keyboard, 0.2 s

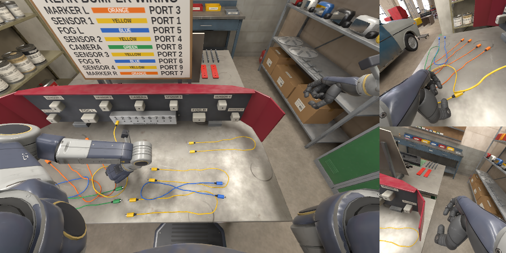R 436 336 380, -37 93 6, 16 0 99, 14, tips 17 26 106, 17 68 107, 6 43 74, -10 41 65, -21 40 59. L -304 590 220, -19 93 32, 86 0 51, 15, tips 17 -26 106, 17 -68 107, 6 -43 74, -10 -40 66, -22 -39 59. Base. Head 0 52. Camera 1435, 0 79 61, 100 0 0

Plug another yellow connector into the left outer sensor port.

L> a4 f7 w14 q1
